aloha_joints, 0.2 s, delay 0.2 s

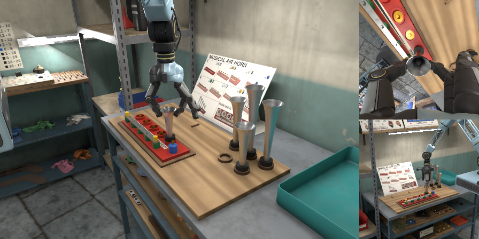R joints 3 42 22 115 -32 29 77, 626 150 165, -1 0 -100, 82 -57 -1, 37, tips 0 -34 175, 30 103 173, 0 26 178, -30 94 176. Torso joints 709. Base. Camera 210 -593 523, 48 77 -42, 84 -54 -4
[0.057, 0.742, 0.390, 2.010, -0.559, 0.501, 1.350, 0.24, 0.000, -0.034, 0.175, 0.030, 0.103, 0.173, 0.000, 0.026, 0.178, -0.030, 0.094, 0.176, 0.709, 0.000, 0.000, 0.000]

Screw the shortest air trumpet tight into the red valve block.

[-0.101, 0.707, 0.192, 2.013, -0.282, 0.454, 1.957, 0.15, 0.000, -0.023, 0.173, 0.030, 0.108, 0.170, 0.000, 0.008, 0.172, -0.030, 0.094, 0.176, 0.709, 0.000, 0.000, 0.000]
